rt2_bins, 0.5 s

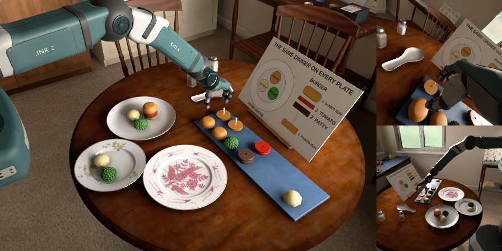R 784 110 99, 0 12 -99, 100 -3 0, 63, tips 15 8 124, 24 86 125, 6 86 125. Base. Camera 147 -616 817, 43 62 -65, 82 -57 0

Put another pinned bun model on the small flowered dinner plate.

0 132 128 128 128 129 126 87 128 128 128 128 128 128 128 128 128 128 128 128
